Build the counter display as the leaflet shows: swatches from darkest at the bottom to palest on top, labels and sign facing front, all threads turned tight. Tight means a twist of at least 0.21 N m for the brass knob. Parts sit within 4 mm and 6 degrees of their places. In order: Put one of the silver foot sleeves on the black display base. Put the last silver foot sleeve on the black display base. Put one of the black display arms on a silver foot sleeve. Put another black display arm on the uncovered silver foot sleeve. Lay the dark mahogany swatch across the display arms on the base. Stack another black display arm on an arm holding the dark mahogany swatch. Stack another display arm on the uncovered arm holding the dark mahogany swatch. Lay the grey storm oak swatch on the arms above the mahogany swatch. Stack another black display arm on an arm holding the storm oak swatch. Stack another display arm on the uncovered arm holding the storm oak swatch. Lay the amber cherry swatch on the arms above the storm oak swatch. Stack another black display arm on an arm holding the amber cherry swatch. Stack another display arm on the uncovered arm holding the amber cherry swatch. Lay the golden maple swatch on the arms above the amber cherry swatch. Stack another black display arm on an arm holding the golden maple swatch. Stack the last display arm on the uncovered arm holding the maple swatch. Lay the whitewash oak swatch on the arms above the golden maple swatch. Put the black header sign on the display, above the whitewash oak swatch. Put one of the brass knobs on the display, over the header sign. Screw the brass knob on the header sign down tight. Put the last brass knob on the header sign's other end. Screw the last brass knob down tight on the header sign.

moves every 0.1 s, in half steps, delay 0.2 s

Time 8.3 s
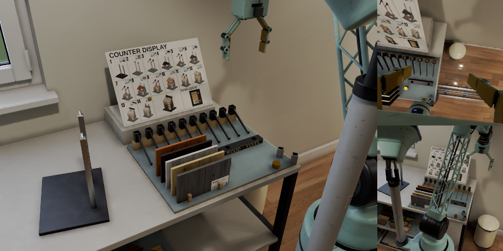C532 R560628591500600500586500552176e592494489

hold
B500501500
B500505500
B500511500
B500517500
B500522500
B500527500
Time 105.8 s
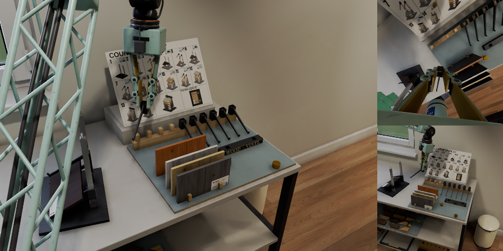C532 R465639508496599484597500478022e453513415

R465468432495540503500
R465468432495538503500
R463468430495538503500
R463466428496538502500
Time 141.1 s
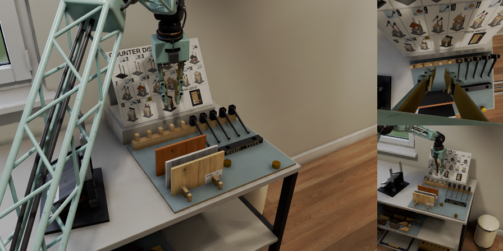C532 R489654544501600506595497530031e465530430

R567554555500480500500
R548550540501484498500
R529544525501490498500
R513534513
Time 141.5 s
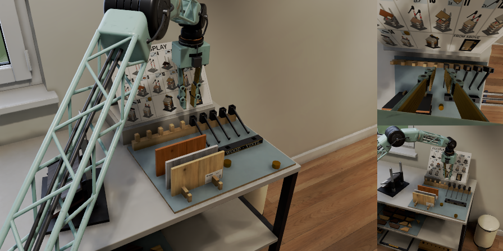C532 R505664556498600502588501547031e476552444

R503522505
hold
hold
hold
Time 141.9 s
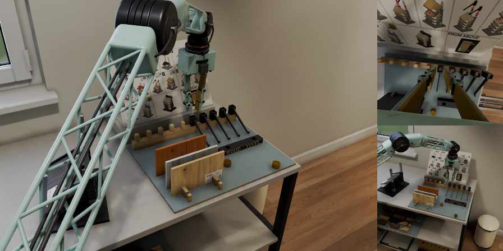C532 R509672559498600502586501551031e479559448

hold
R500502500500498500500
hold
hold
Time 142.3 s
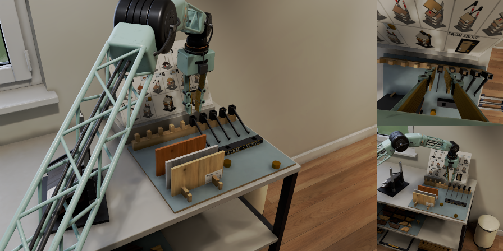C532 R509672559499600502586500551031e478558447

R500518500
R502536501
R502546501
R500540500
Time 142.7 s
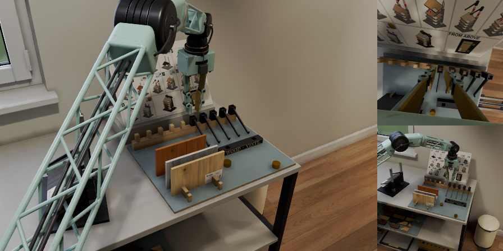C532 R509673559499600502586500551031e478559448

R500530500
R499526502
R500514500
hold
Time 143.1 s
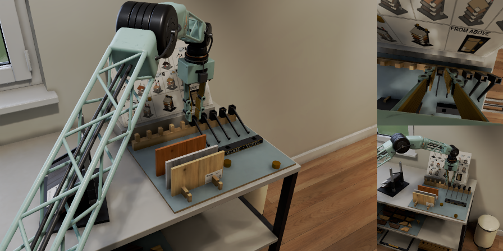C532 R509681560499600502586500551031e479562449

hold
R500500500501500498478
hold
hold
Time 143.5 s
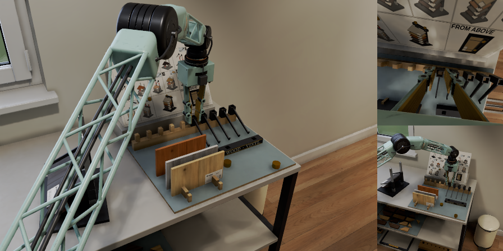C532 R509683560499600502586500551031e479563450

hold
hold
hold
hold
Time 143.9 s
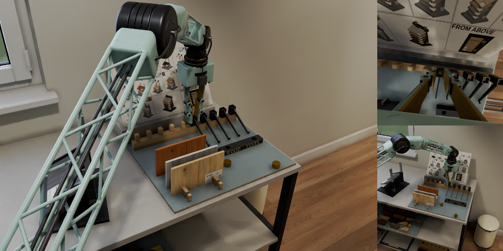C532 R509683560499600503586499551022e479562449

hold
R500478500
R500456500
R498432499500502500500
R495426493499506502500
R484414475499516502500
R470412454499524502500
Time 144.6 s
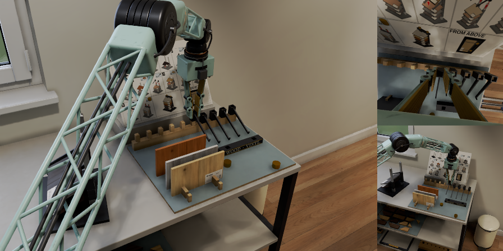C532 R509676560499600503586499551022e478559448

R456418433497530500500
R448430421497532500500
R444442416496534502500
R443448414494538501500
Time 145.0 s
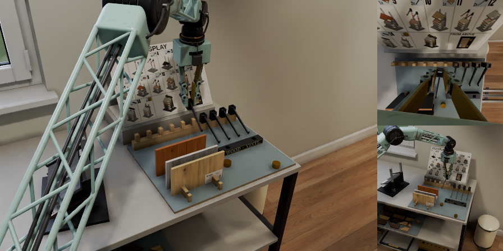C532 R503658551499600504593499537022e474542438

R443456414493540502500
R443460414493540502500
R444462416495538503500
R443466417495538503500
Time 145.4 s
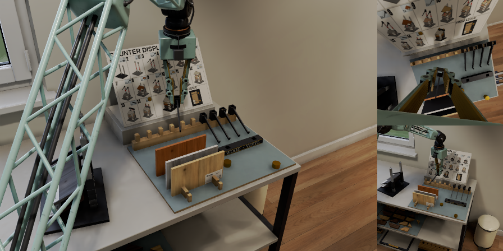C532 R491648534501600505599499510022e465522422

R446466420493540502500
R448468421493540502500
R448466421495540503500
R448466421495540503500
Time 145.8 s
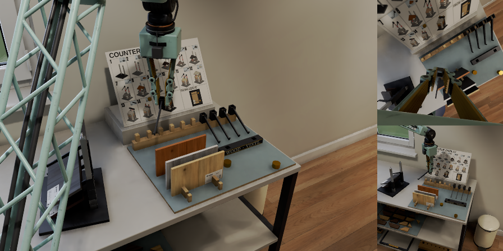C532 R479640517501600504598500482022e458508407

R448466421495540503500
R446468423493538502500
R445468421493538502500
R445466421495540503500
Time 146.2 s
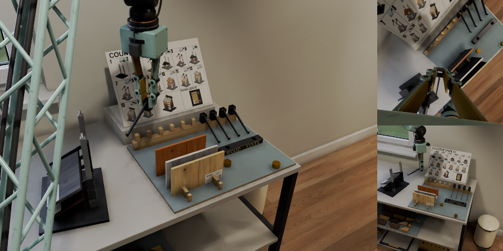C532 R469634500501600504589501455022e451497392

R444466418495540503500
R444464416496540502500
R441464413496540502500
R439464409495538503500
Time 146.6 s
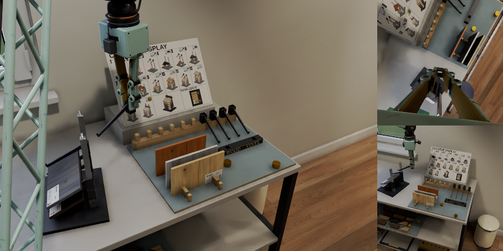C532 R457627484501600503573501431022e445489377

R437466408495536503500
R439470409495534503500
R439476412495530503500
R446486420495526503500
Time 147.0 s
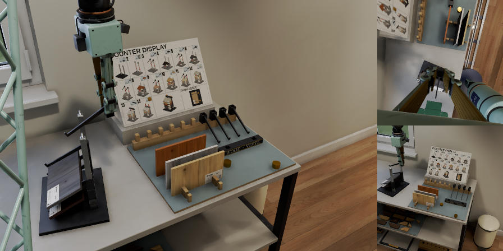C532 R444620466501600503551502414022e440482358

R458502440495520503500
R472516461495512503500
R486522482495506503500
R495518496
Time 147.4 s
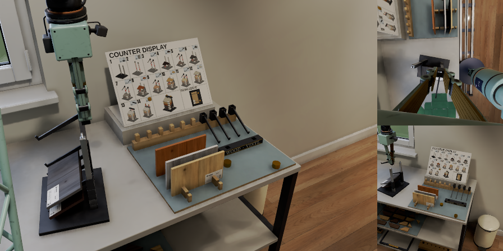C532 R433617449501600503533502406022e437478342

R500510500
hold
hold
hold
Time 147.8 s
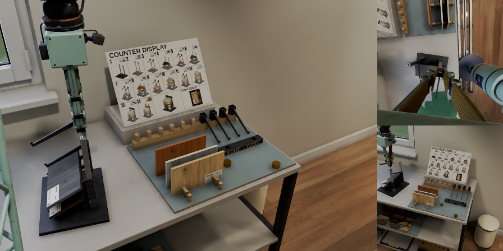C532 R431620447500600500531500405022e437478344

hold
R499510502498500499500
R499520502
R499526502
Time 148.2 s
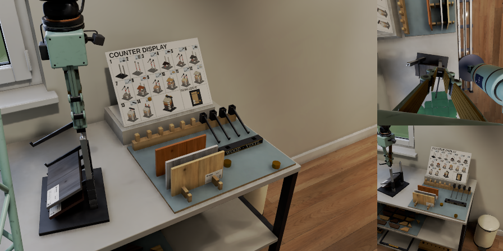C532 R431620447500600500531500405022e437478343

R500524500
R500524500
R500528500
R500540500
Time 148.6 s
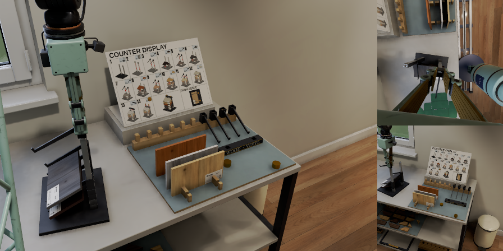C532 R431626447500600499531499405022e437479347

R500558500
R500578500
R499590502
R500594500
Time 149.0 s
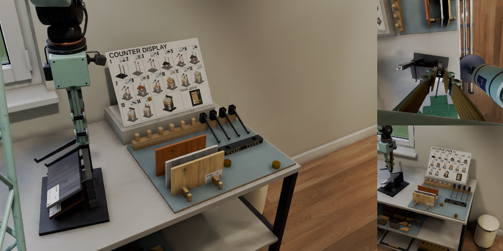C532 R431636447501600499531499405022e436480352

R500586500
R500570500
R500556500
R500538500
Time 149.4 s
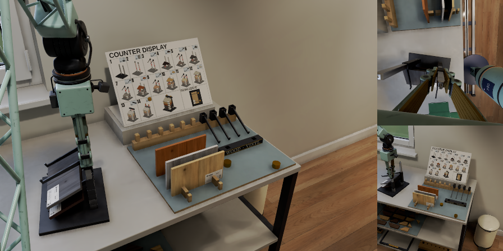C532 R431654447500600499531499405022e436484365

R500524500
R500510500
hold
hold
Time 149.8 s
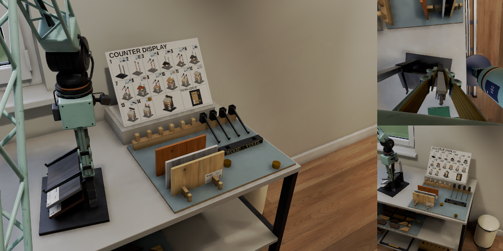C532 R431662447500600499531499405022e435487372

R500500500
hold
hold
hold
R500500500500500500510
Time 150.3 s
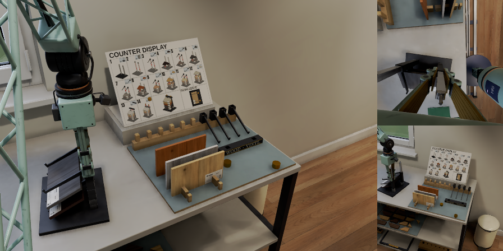C532 R431662447500600500531500405022e435487372

R500500500500500500509
hold
hold
hold
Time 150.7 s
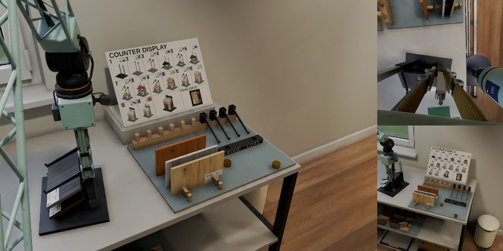C532 R431662447500600500531500405032e435487372

hold
hold
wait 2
R500482500
R500458500
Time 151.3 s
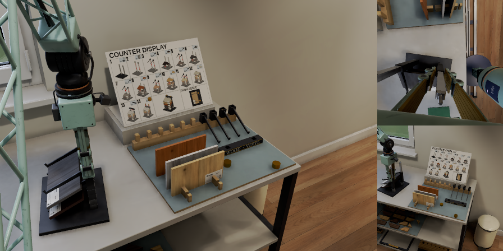C532 R431662447500600500531500405031e435487372

R500426500500498500500
R500408500499498502500
R500394500499496502500
R502388501498496503497
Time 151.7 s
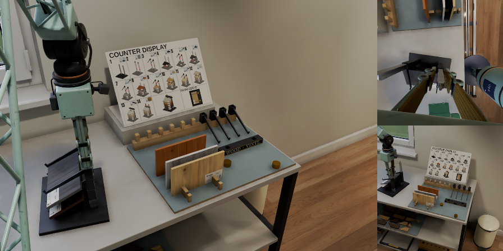C532 R431651447500600500532500405031e436484365

R503388505496496502500
R511390509496496502495
R524398521496494502500
R539410531495494503500
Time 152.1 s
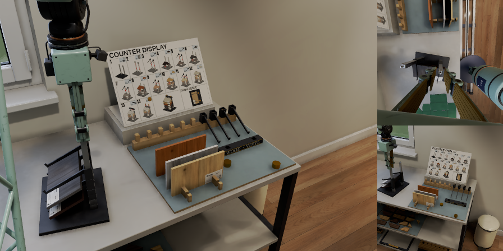C532 R432628448499600500534501406026e437479350

R559442548495494503500
R574476558496496502496
R584512565496496502500
R584536565499494502500
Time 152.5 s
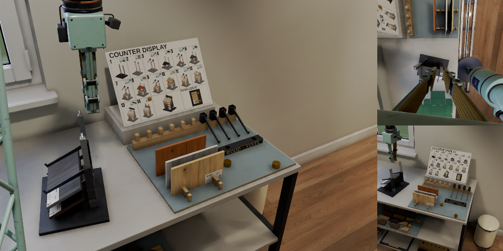C532 R441611455496600498538500408023e440479347

R581554566499494502500
R579562562500494500495
R578566563501494498500
R577566560503494500500
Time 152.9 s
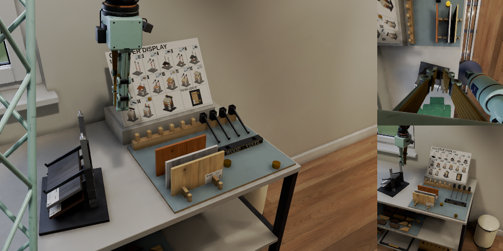C532 R458619468493600496542499409019e446484363

R577566560503494500500
R577566560503496500500
R576568559501496498500
R576568559501496498500
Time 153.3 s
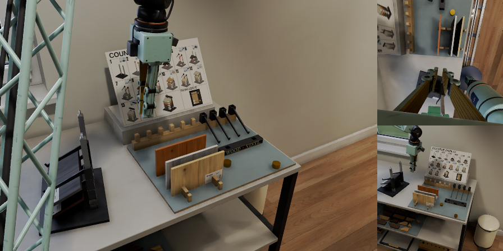C532 R474632480491599494546499411017e455492381

R574570558503496500500
R571572555503496500500
R565574551503496500500
R555572543503496500500
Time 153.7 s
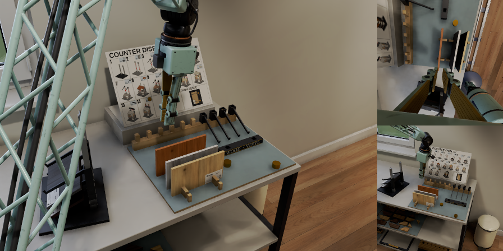C532 R489645492490599493549499413017e465502397

R538562530
R524552518
R509534507
R502522501
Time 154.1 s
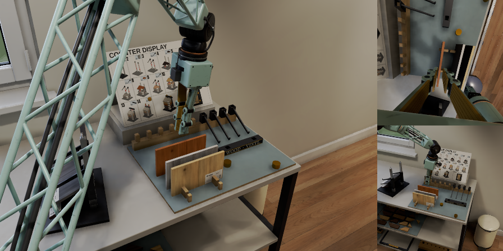C532 R499659499488599492551499414017e474513410

R498510499
hold
hold
R500500500500498500500
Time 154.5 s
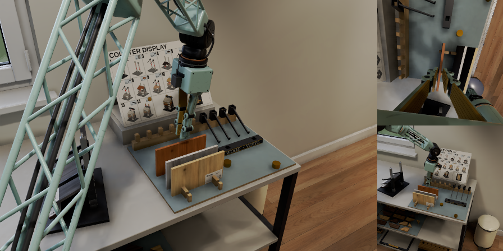C532 R499663500489599494551500414017e475515412

hold
R500500500500500500500
R500502500
R498518499
R497538498
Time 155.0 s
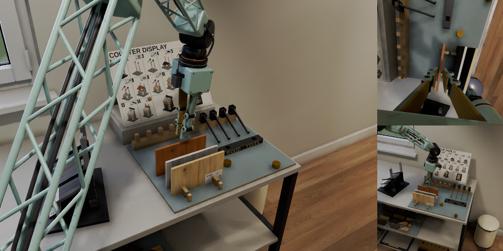C532 R500663500490599494551500414017e475515412

R495548496
R495546496502500501500
R495538496
R498526499
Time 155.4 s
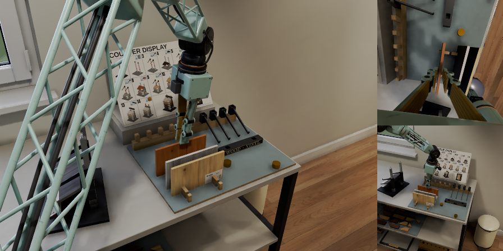C532 R499669499489599494551500414017e475517414

R498512499
hold
R500500500
R500500500500500500483
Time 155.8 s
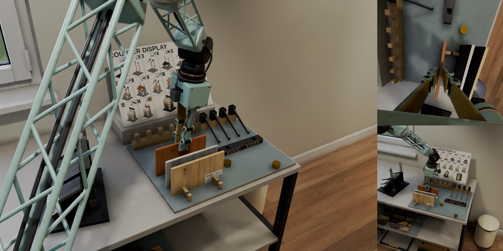C532 R498675499489599494551501414017e476519416

hold
hold
hold
hold
